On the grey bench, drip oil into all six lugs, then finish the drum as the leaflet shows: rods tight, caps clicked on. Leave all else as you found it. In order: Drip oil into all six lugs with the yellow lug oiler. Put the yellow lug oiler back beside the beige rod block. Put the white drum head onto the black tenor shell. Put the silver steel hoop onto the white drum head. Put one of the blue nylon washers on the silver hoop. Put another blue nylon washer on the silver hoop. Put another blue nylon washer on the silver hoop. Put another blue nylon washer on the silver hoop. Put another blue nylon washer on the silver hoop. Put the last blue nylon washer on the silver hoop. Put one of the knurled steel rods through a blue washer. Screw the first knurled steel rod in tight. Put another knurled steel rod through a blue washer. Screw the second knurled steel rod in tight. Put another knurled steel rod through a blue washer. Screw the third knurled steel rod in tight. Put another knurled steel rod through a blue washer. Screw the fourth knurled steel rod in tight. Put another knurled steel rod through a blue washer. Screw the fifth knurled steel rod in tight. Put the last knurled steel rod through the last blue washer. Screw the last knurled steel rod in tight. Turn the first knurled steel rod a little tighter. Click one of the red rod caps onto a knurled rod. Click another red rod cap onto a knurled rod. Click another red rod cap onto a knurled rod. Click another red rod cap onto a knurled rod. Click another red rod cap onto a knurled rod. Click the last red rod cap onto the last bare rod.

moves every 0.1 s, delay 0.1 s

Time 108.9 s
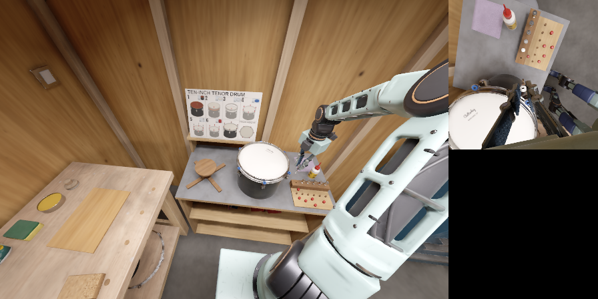C546 R590640363501600501550501413015e577522293

R473468489499478501500
R480483492499486501500
R489494496499493501500
hold
hold
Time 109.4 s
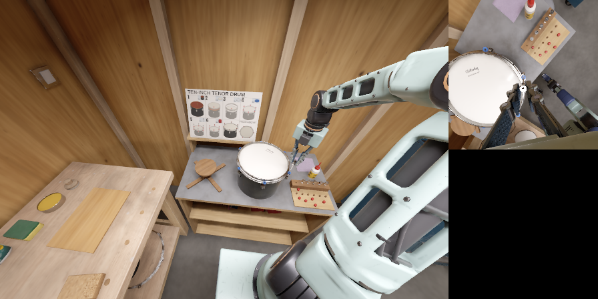C546 R579628359500600500573500431015e569514284

hold
R500507500
R500513500
R500514500
R500511500
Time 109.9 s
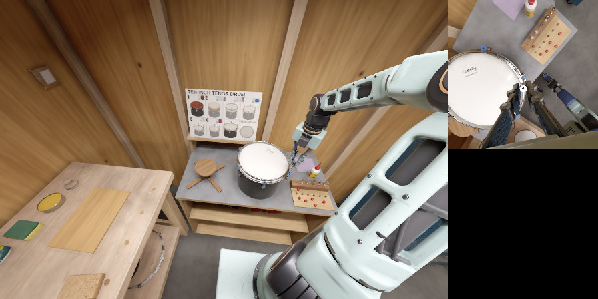C546 R579631359500600500573500431015e571515285

R500509500
R500508500
hold
R499501500
hold
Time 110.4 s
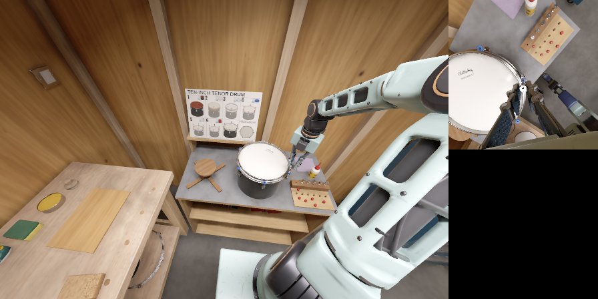C546 R579635359500600500572500431015e572516287

hold
R500506500
R500512500
R501515500
R501514500
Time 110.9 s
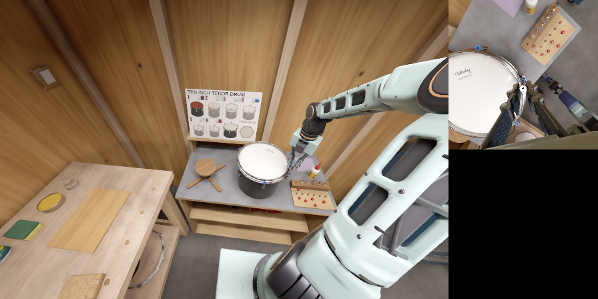C546 R579639359500600500573500431015e573517288

R500511500
R500508500500504499500
R500504500500524500500
R500503501500546500500
R500503501500557500500
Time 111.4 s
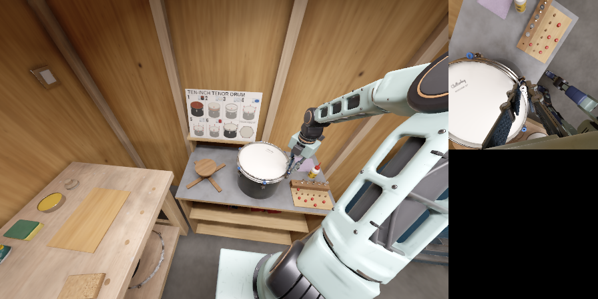C545 R579642359500600500561500421015e573518291

R500503501500559500500
R500503501500559500500
R500503501500560500500
R500503501500559500500
R500503501500560500500
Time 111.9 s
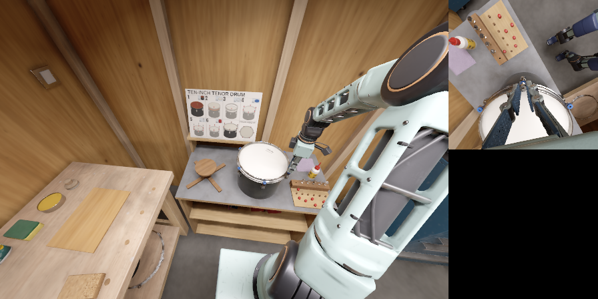C545 R579642359500600501460500409015e565516294

R500503501500560500500
R500503501500559500500
R500503500500559500500
R500503500500560500500
R500503500500560500500
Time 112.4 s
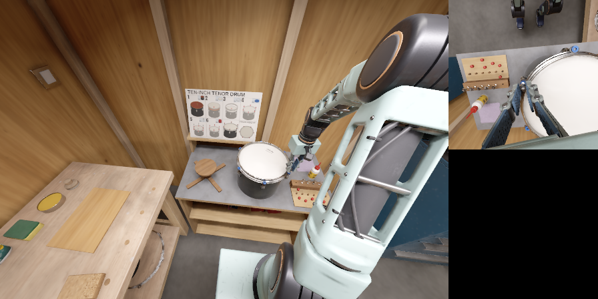C545 R579642359500600501400500505015e557515297

R500503500500560500500
R500503500500560500500
R500503500500560500500
R500503500500560500500
R500503500500559500500
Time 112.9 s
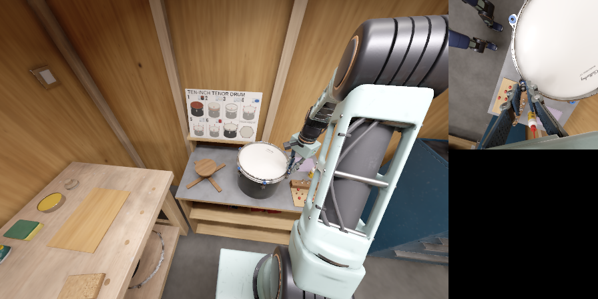C545 R579643359500600501450500587015e549516300

R500503500500559500500
R500503500500560500500
R500503501500560500500
R500503501500559500500
R500503501500560500500
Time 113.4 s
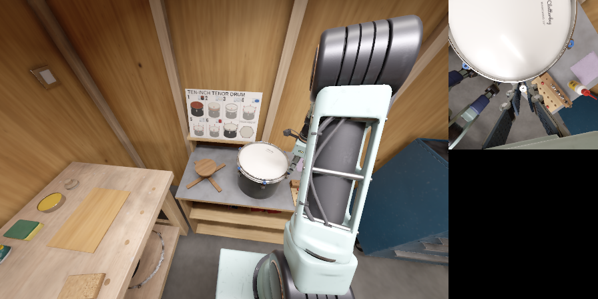C545 R579643359499600500564500577015e542517304

R500503501500560500500
R500503501500560499500
R500503501500556499500
R500503501500535500500
R500503501500513500500
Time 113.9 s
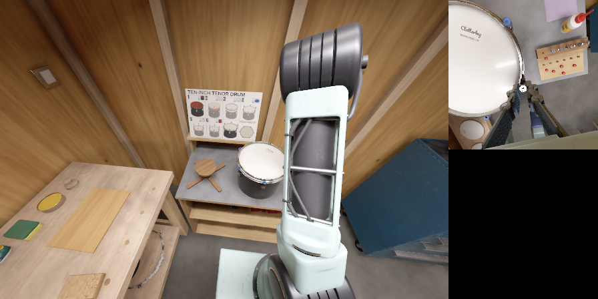C545 R579643359499600500599501484015e533520308

hold
hold
R500503501500500500510
R500503501500500500508
hold
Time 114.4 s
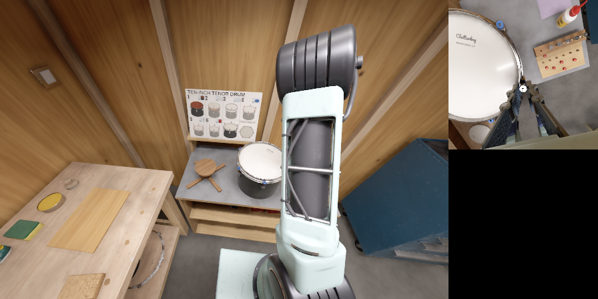C545 R579643359499600500598501480019e532520308

hold
R500499500500496500500
R500500500500476500500
R500500500500454500500
R500499499500443500500
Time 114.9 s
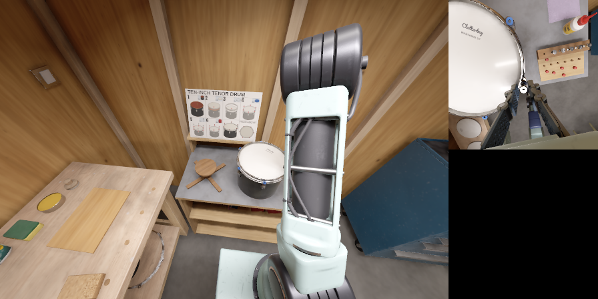C546 R579644359499600500600501495023e533520308

R500499500500442500500
R500500500500442500500
R500500500500441500500
R500499500500440501500
R500499500500441501500
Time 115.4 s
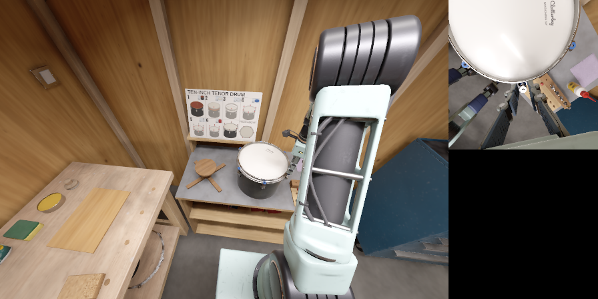C546 R579643359500600500541500591023e541517304

R500500500500442500500
R500500500500441500500
R500500500500442500500
R500500500500442500500
R500500500500442500500
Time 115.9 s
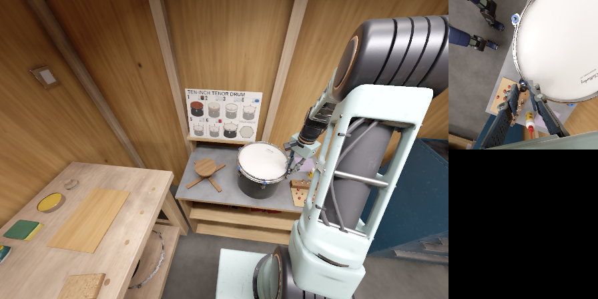C546 R579643359500600500438500578023e549516300

R500499500500441500500
R500499500500441501500
R500500500499441500500
R500500500500442500500
R500500500500442500500
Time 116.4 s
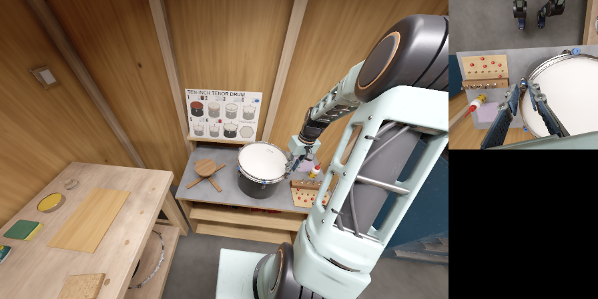C546 R579643359500600500402500480023e556516297

R500500499500441500500
R500500500500441500500
R500500500500441500500
R500500500500441500500
R500500500500442500500
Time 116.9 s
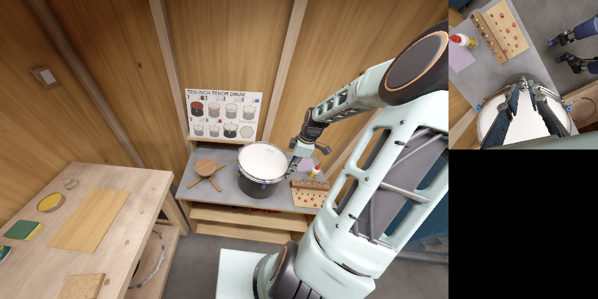C546 R579643359500600500473500404023e564516294

R500500500500441500500
R500499500500441500500
R500499500500446500485
R500500500500466500500
R500501500500488500500
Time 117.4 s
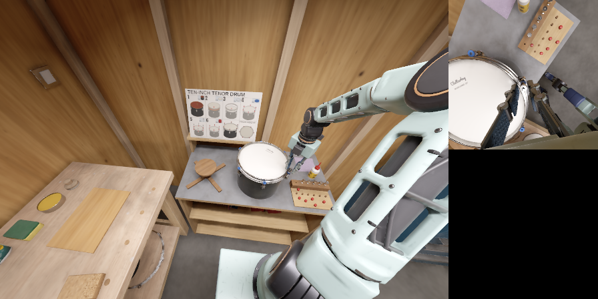C546 R579642359501600500569500428020e572518291

hold
hold
hold
R499500500500504500500
R499500500500524501500
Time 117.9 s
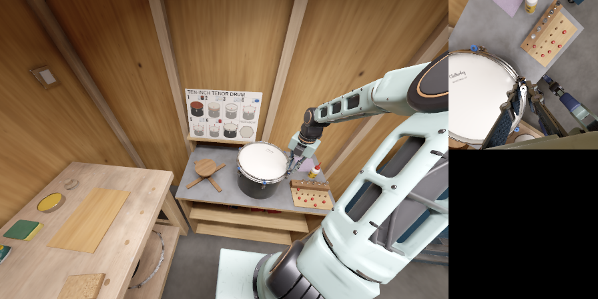C546 R579642359501600500572500431015e572518290

R499500500500546501500
R499500500499557500500
R499500500499559500500
R499500500500559500500
R499500500500559500500
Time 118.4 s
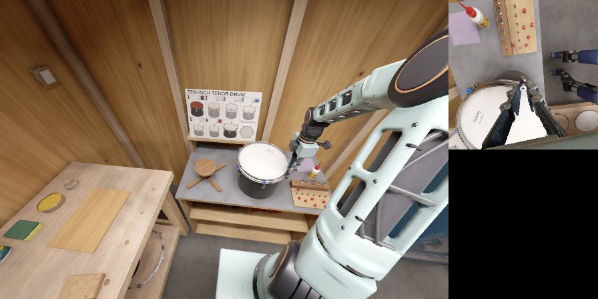C546 R579642359500600500491500400015e566517293

R499500500500559500500
R499500500500559500500
R499500500500559500500
R499500500499559500500
R500500500499559500500
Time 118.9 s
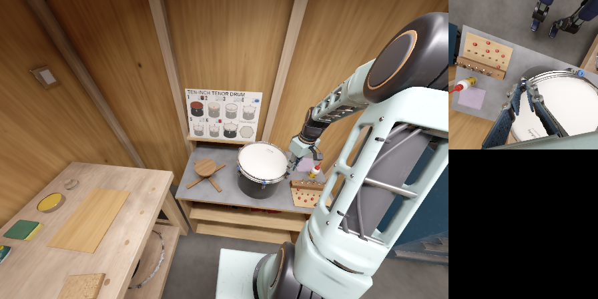C546 R579642359500600501412500453015e558515296

R500500500500558500500
R500500500500558500500
R500500500500559500500
R500500500500560500500
R500500500500559500500
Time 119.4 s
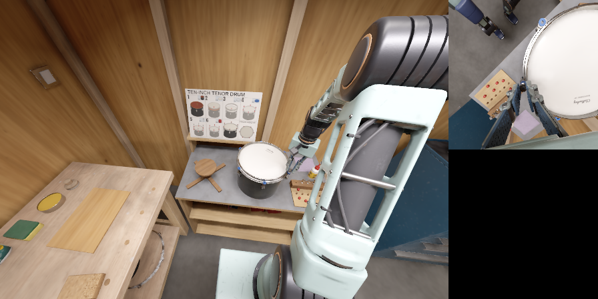C546 R579642359500600500425499566015e551515299

R500501500500559500500
R500501500500558500500
R500501500500559499500
R500501500500559499500
R500501500500559500500e489503506
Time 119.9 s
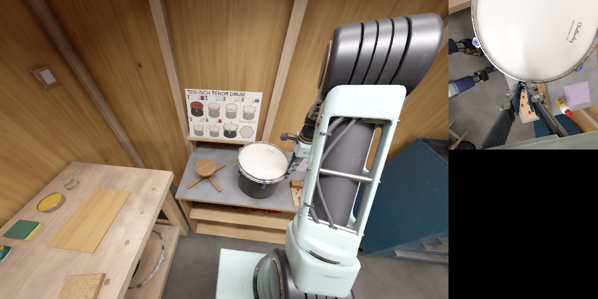C546 R579643359500600501526499597015e544516302

R500501500500558500500
R500501500500558500500
R500501500500558500500
R500501500499559500500
R500501500499555500500
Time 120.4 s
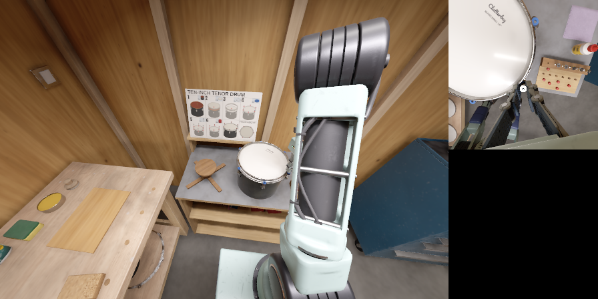C546 R579643359499600501595500532015e537518305

R500500500500534500500
R500500500500512499500
hold
R500500500500500500500
hold
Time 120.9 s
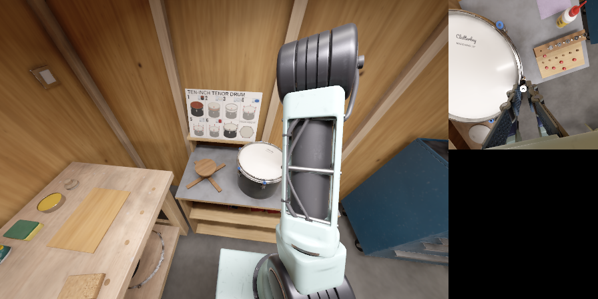C546 R579643359500600500598500480015e532520308

R500500500500500500510
R500500500500500500508
hold
hold
R500500500500496500500
R500501500500475500500
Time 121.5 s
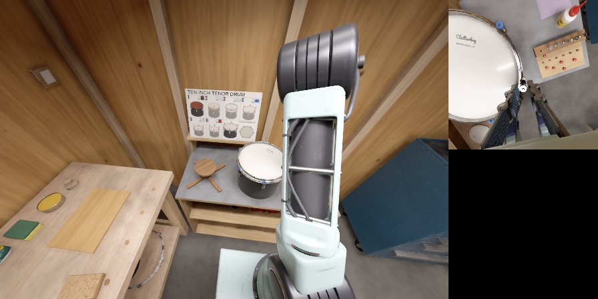C546 R579643359500600500598500479023e532520308

R500500500500453500500
R500500499500444500500
R500500499500441500500
R500500500500441500500
R500499501500442500500
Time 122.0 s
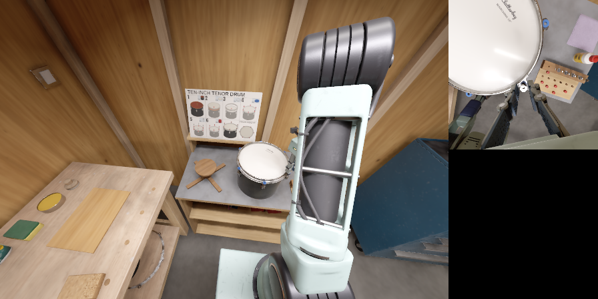C546 R579643359500600500583500556023e538518305

R500500500500442500500
R500500500500441500500
R500500500500441501500
R500500500500442501500
R500500500500441500500
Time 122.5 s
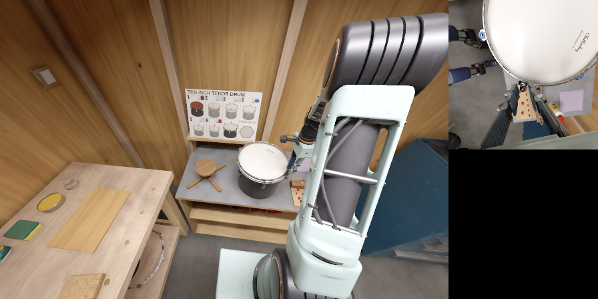C546 R579643359500600501488499599023e546516301

R500500500500442500500
R500500500500441500500
R500500500500442500500
R500500500500441500500
R500500500500441500500
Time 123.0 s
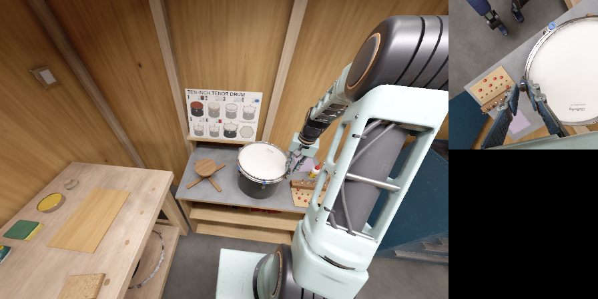C546 R579643359500600501410500544023e554515298

R500500500500442500500
R500500500500442500500
R500500500500442500500
R500500500500441500500
R500500500500441500500
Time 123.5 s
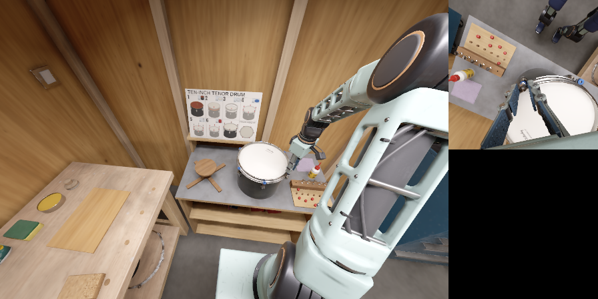C546 R579643359500600500427500432023e561516295

R500500500500442500500
R500500500500442500500
R500500500500442500500
R500500500500442500500
R500500500500445500485
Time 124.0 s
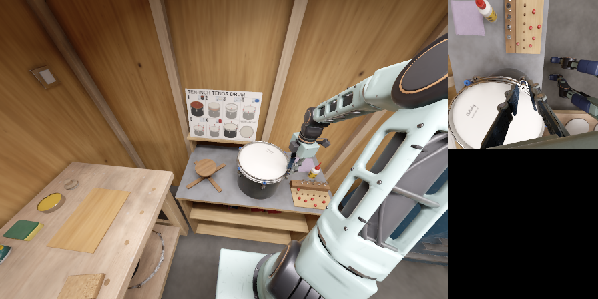C546 R579643359500600500517500401023e569517292

R500500500500466500500
R500500500500488500500
R499500500500498500500
hold
hold
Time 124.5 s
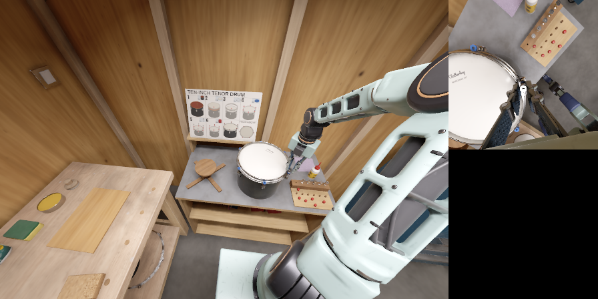C546 R579643359501600500573500431015e573518290

R499500500500505500500
R499500500500525500500
R499500500500546500500
R499501500500557500500
R499501500500559500500
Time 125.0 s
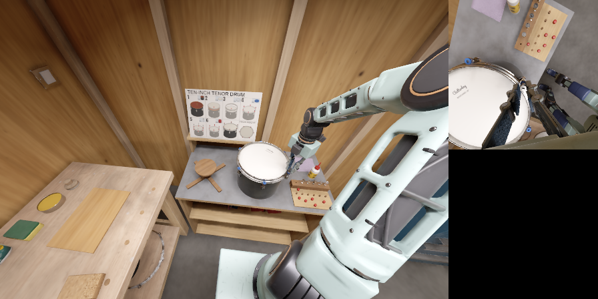C546 R579643359500600500554500416015e570518292

R499501500500558500500
R499501500500559500500
R499501500500559500500
R499501500500560500500
R499501500500559500500
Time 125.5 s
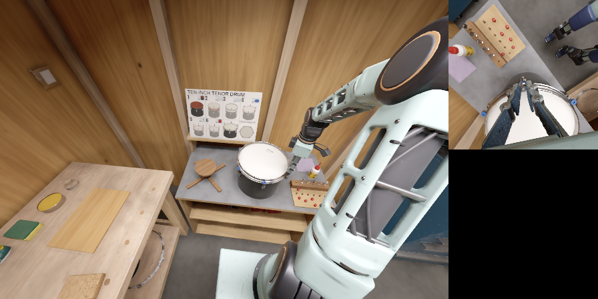C545 R579643359500600500440500420015e562516295

R500501500500559500500
R500501500500559500500
R500501500500559500500
R500501500500558500500
R500501500500559500500
